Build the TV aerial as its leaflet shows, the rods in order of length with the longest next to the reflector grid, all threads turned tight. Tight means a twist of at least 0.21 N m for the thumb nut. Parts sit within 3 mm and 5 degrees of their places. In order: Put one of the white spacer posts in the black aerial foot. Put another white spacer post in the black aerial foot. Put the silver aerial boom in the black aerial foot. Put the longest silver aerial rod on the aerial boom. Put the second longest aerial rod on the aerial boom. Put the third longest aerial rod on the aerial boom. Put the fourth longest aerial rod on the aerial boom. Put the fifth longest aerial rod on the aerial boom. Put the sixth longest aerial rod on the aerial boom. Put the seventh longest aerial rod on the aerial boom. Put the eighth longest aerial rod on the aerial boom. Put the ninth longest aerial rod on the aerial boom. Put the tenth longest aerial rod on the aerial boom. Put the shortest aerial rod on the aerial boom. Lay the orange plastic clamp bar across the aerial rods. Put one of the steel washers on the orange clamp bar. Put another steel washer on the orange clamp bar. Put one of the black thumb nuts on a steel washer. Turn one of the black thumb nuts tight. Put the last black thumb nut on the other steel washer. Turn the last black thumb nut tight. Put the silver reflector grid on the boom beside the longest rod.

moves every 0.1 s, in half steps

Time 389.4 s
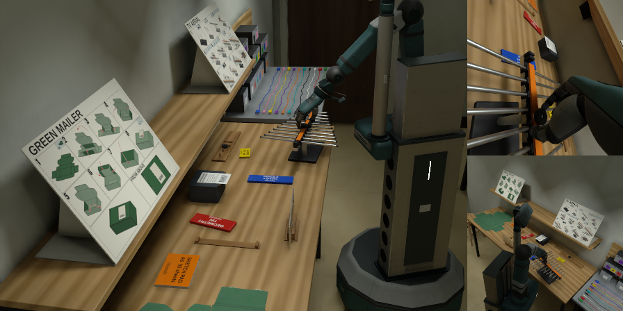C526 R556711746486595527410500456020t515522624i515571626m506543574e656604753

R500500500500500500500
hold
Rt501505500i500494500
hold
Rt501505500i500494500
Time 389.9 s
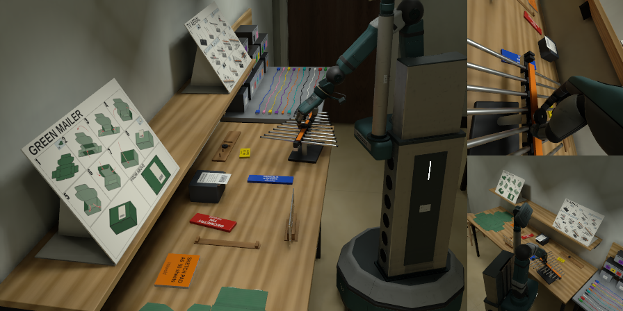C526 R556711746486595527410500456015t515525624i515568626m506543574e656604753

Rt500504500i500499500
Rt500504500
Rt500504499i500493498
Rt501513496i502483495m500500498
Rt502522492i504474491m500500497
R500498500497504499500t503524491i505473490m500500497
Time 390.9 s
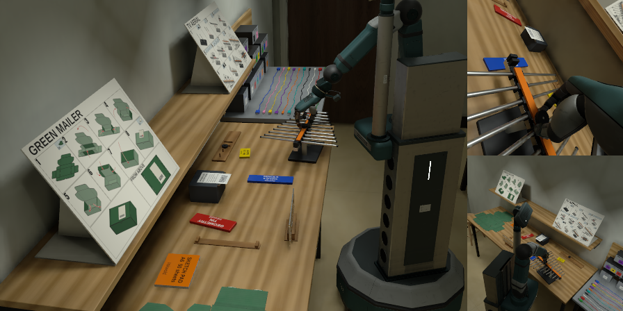C526 R556711745499600505401499488010t508528624i515563625m506543569e654605753

R505498518443582505500
R506500520446576510500m500500497
R507500517464550507500
R506500513485522503500
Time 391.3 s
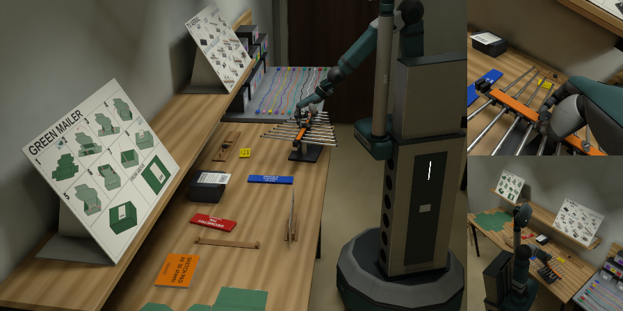C526 R555711745489596473406500535003t516534622i516561625m506543565e656604753

Rt503518493m500501498
R505498511
hold
Ri503481492m500501499
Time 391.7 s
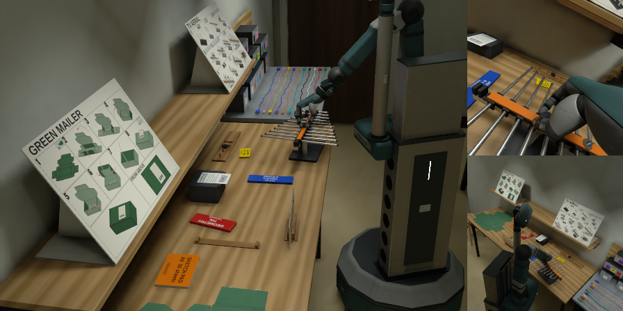C526 R556711745489595472407500537001t518535622i517559624m506544563e656604753

hold
Rt501520493i503479491
R501500502500500500500
hold
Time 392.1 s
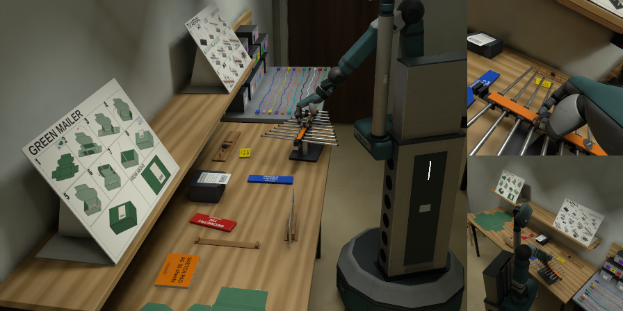C526 R556711745488595472407500537000t518537622i517556624m506545563e656604753

hold
Rt498513494i503482492
Rt497510496
hold
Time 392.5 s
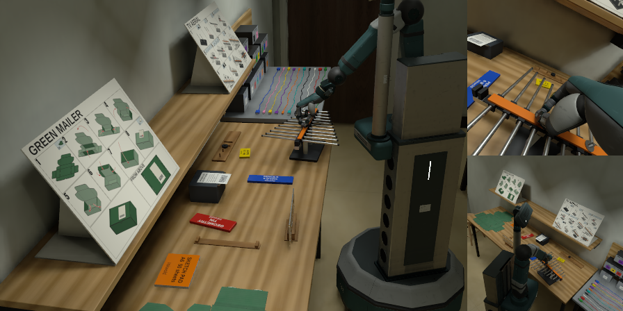C526 R555711746488595472407500537000t521546620i517553623m506545563e656604753

Rt497510495
R500500500
Rt497510494
Rt497509494i503482491
Ri503483492
Rt497507495i502485492
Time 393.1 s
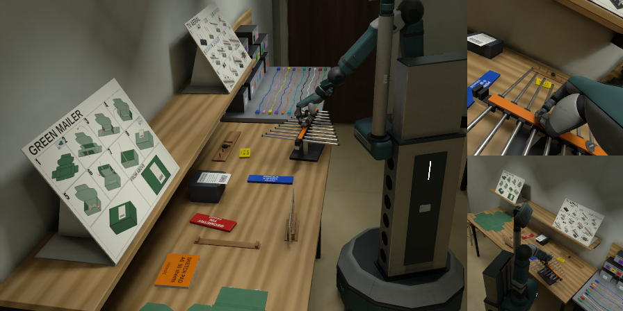C526 R555711746489595472407500537000t521546618i517552623m506545563e656604753

Rt496497500i500496498m500499503
Rt495481504i498513503m500499504
Rt495475504i497523504m500500507
Rt496474504i497524504m500500505
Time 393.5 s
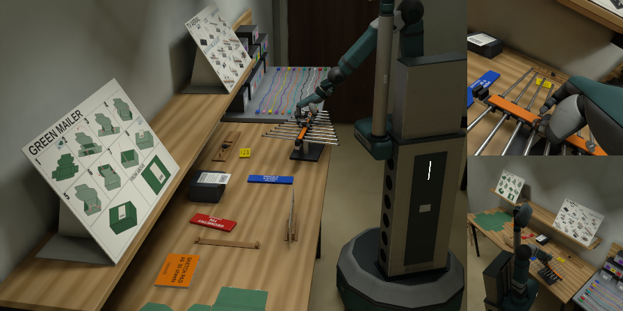C526 R555711746489595472407500537014t517527622i515568627m506544568e656604753

Ri499513501
Rt499495501m500500502
Rt500501501m500500502
Rt500503501m500500502
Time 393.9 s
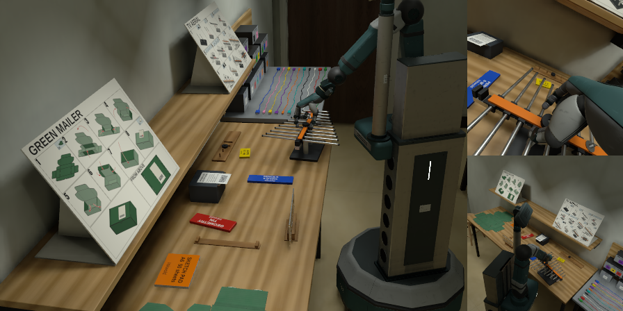C526 R555711746489595472407500537027t515518624i514576627m506544571e656604753

Rt500503500m500500502
Rm500500502
Rt500502500m500500502
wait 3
R504498502516480502500
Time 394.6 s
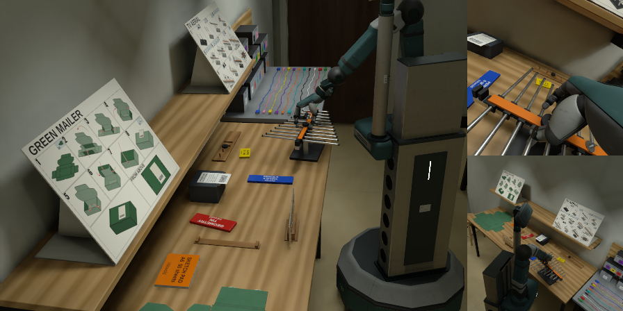C526 R555711746489595472407500537024t516521624i514576627m507544574e656604753

R505496504533460502500
R505496504543448503500
R504498499544446502500
R503500498545446503500t499501500
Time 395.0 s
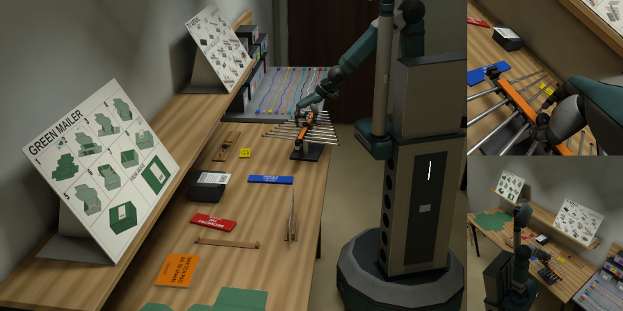C526 R557711747493600495400493505024t516521624i514576627m507544574e657604753

R505500497544444504500
R506500498544446504500
R506500498544448504500
R504502499538454503500
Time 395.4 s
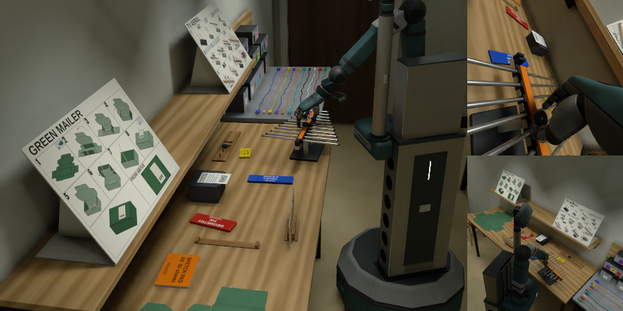C526 R557711748486596523407495465023t515522624i514576627m507544574e658604753

R504502499530464502500
R504500499517480501500
R502500499
hold
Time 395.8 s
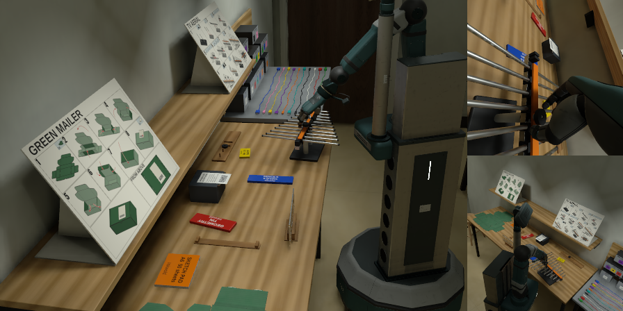C526 R558711748480592533414500449023t515522624i514576627m507544574e658604753

hold
Rt500503500i500490500
hold
Ri500490500
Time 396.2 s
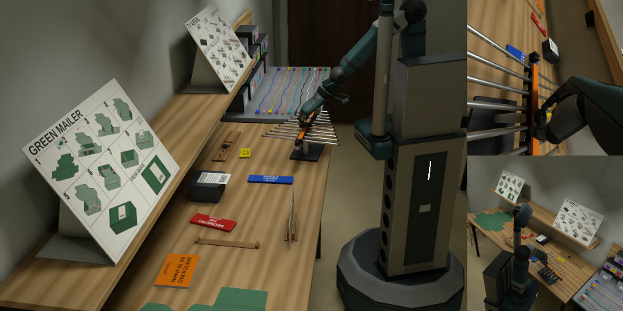C526 R558711748480592533414500449017t515524624i514569627m507544574e658604753

Rt500502500i501491500
Ri501492500
Rt500502501i500497500
Rt500503501i500497499
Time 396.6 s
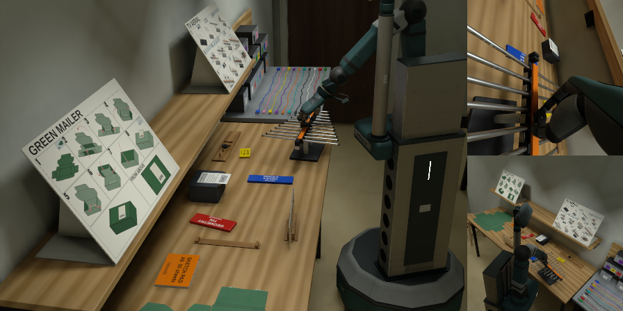C526 R557711748480592533414500449014t515526624i515565628m507544574e658604753

Rt500504501i501497499
Rt500504499i502487497
Rt501513496i504476493m500500498
Rt502522492i506467487m500500497
Rt502526491i506465486m500500497
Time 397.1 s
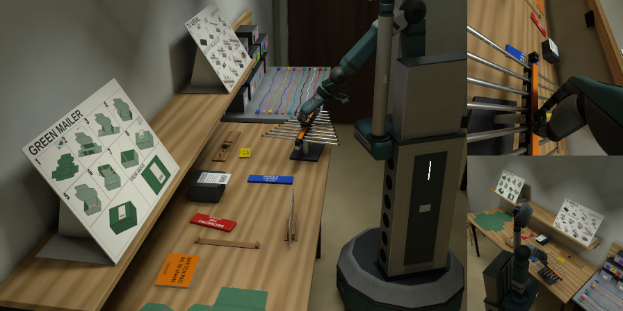C526 R557711748480592533414500449011t515528624i515562627m507544572e658604753

R504500502496506498500t503526491m500500497
R500498507471538488500m500500497
R498498511444574482500i506466485m500500497
R497498514431594483500m500500497
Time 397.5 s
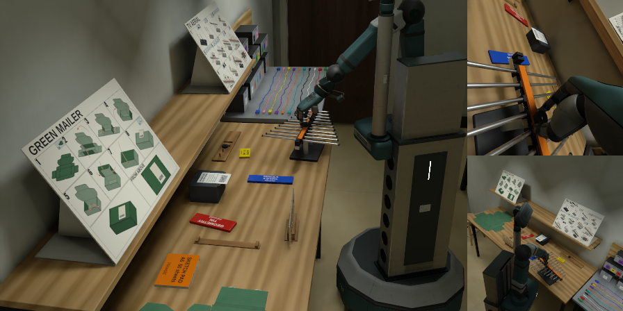C526 R557711748495599512402498481010t509528624i516562628m507544568e657604753

R502500518430598492500
R508502519428598507500t513526491m500500497
R512504518432592517500t517526491m500500497
R513504516454560514500t520526492m500500497
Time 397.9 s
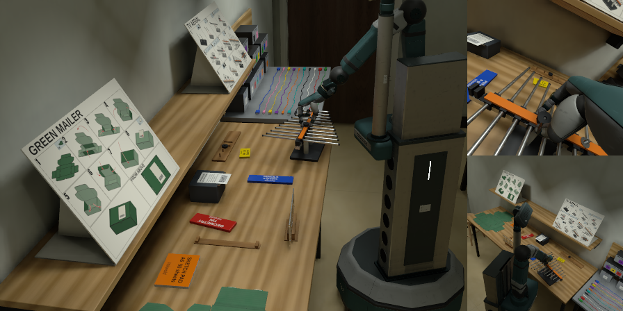C526 R557711748484594469410499544008t509529623i517560627m507544565e658604753

R507502514480526506500
R506500513
Rt498519493i504476489m500501499
hold
